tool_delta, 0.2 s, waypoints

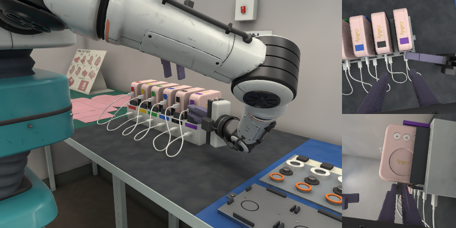R 68 232 840, -45 -1 89, -1 100 1, 12. L 10 113 838, 13 98 12, 68 0 -73, 50. Base. Camera 349, 0 28 96, 100 0 0

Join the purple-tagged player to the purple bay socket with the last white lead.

R513501503499504500488 L501500501500500500500 B500500500
